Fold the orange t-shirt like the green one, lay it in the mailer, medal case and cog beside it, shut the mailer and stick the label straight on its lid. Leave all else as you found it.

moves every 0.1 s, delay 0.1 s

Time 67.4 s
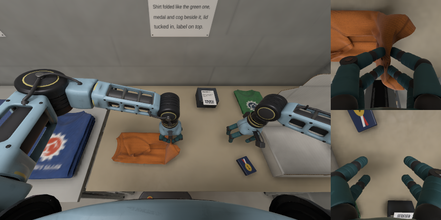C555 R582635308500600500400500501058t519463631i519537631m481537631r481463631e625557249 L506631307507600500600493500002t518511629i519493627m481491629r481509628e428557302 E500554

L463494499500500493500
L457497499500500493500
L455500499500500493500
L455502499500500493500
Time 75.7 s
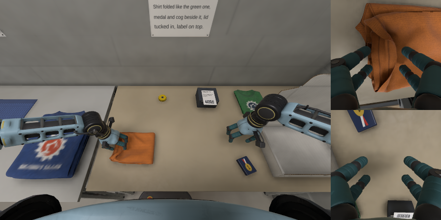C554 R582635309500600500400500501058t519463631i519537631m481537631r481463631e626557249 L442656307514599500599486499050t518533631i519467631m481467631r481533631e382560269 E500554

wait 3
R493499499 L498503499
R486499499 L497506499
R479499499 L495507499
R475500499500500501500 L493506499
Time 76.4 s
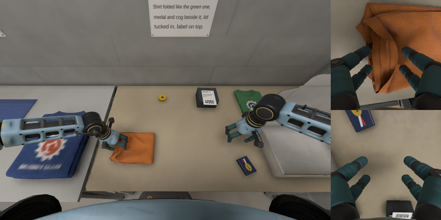C554 R579635309500600500400500501058t519463631i519537631m481537631r481463631e625558251 L441657307514599500599486499050t518533631i519467631m481467631r481533631e382560269 E500554

R472500499 L488504499
R470500499e494506518 L484503499
R467499498500500501500e492508520 L479502499
R463499499e491510522 L476501499
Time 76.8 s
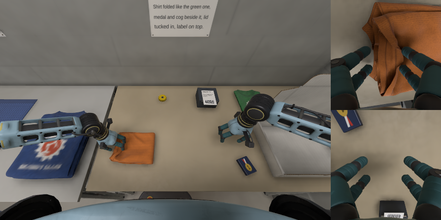C555 R571635309499600500400499501058t519463631i519537631m481537631r481463631e623561256 L437658307514599500599486499050t518533631i519467631m481467631r481533631e381560267 E500554

R459499499500500502500e487514525 L475500499
R455499499e485516527 L477499499
R452499498e482516530 L480499499
R448500498500500502500t500501500i500498500m500498500r500502500 L483498499
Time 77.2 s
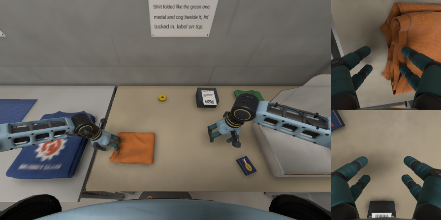C554 R558634309498600500400498501058t519463631i519537631m481537631r481463631e619565264 L430658307515599500599485499050t518533631i519467631m481467631r481533631e379559263 E500554

R445500498i500499500m500499500r500501500 L486498500
R442500498500499503500i500498500m500498500r500502500 L488498500i500499500
R440499498i500500501m500500501r500500501 L490495500500500501500
R439499498501500503500i500500501m500500501r500501500 L491491500500500502500t500501500m500499500r500501500
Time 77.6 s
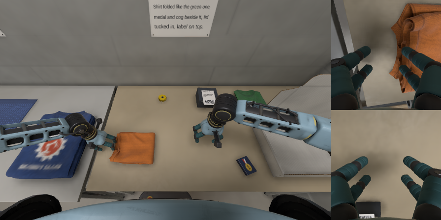C555 R540635308496600499400496501056t519463631i519536631m481536631r481464631e610571275 L426658308514599500599486499050t518533631i519467631m481467631r481533631e378558260 E500554

R439499498i500501500m500501500r500499500 L491486500i500499500
R439499497501500503500i500500499r500500499 L491483501500500503500t500502500i500498500m500498500r500502500
R440500497e455513529 L491480502500500503500
R441501497500500503500t500501500i500498500m500498500r500502500 L492477504500500504500t500503500i500497500m500497500r500503500
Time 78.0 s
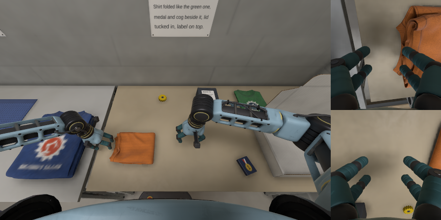C555 R522635308494600500400494501057t519463631i519536631m481537631r481464631e598577285 L423653308512599500599488499053t518535631i519466631m481466631r481534631e377556258 E500554

R444504497500500504500i500499500m500499500r500501500 L495473507500500504500t500502500
R447508497500500504500 L497470509500500504500t500503500i500496500m500496500r500504500
R451512497501500504500 L499467512500500504500i500497500
R454515497501500504500 L500466514500500504500t500503500i500496500m500496500r500504500
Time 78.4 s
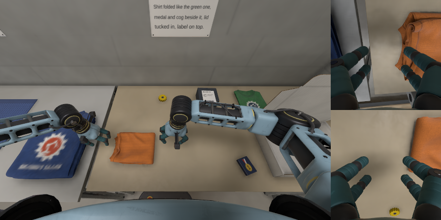C555 R505637308491600499400491501055t519464631i519535631m481536631r481465631e584581291 L421645311508600500600492499059t518538631i519463631m481463631r481537631e376555256 E500554

R458517497501500504500 L501466517500500504500
R462518497501500504500 L502467519500500504500t500503500i500497500m500497500r500503500
R467517498 L503470519
R470516498501500503500 L504473519500500503500t500503500i500497500m500497500r500503500
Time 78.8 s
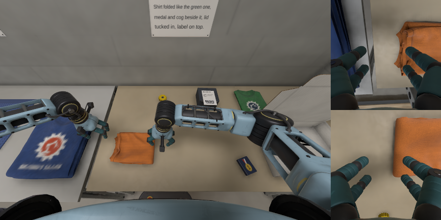C555 R492642307488599500401488501055t519464631i519535631m481536631r481465631e573584292 L421635316504600500600496499065t518540631i519460631m481460631r481540631e377553258 E500554

R474515498500500503500 L504477518500500503500i500498500r500502500
R476514498500500503500 L504479516500500503500t500502500i500498500r500502500e506492517
R479513498 L504483514
R481511498501500502500 L504485512500500502500m500499500
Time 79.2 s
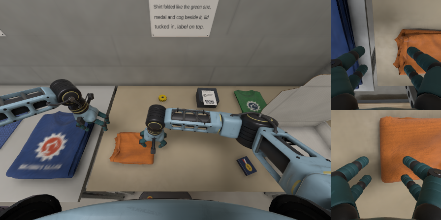C555 R484647307486599500401486501055t519464631i519535631m481536631r481465631e566587292 L422628322501600500600499499069t518543631i519458631m481458631r481542631e378551262 E500554

R487508498 L503490508
L502494504
hold
R500500499500500501500
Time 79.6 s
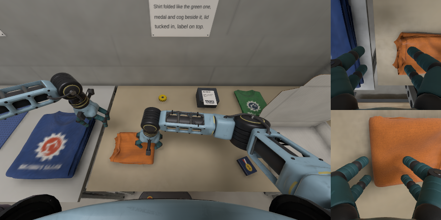C555 R480649307485599500401485501055t519464631i519535631m481536631r481465631e563588291 L423626324500600500600500499069t518543631i519458631m481457631r481542631e379550264 E500554

hold
hold
R501502500
R501504499
R501508499
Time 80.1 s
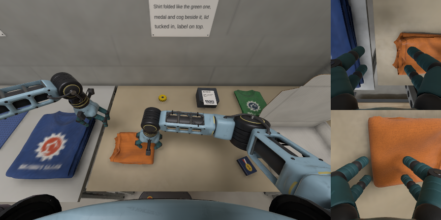C555 R480649307484599500401484501055t519464631i519535631m481536631r481465631e563588291 L423626324500600500600500499069t518543631i519458631m481457631r481542631e379550264 E500554

R501511499
R502514499
R502517499
R501519499
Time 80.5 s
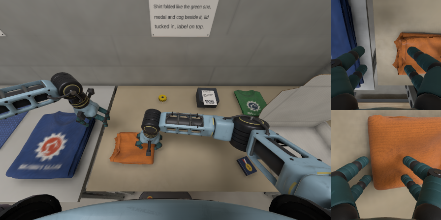C555 R480653307485599500401485501055t519464631i519535631m481536631r481465631e563589290 L423626324500600500600500499069t518543631i519458631m481457631r481542631e379550264 E500554

R501519499
R501517499
R501515499
R501513499e497501499
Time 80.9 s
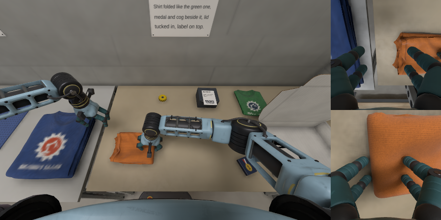C555 R480658307484599500401484501055t519464631i519535631m481536631r481465631e562591289 L423626324500600500600500499069t518543631i519458631m481457631r481542631e379550264 E500554

R500510499
R500506499
hold
hold
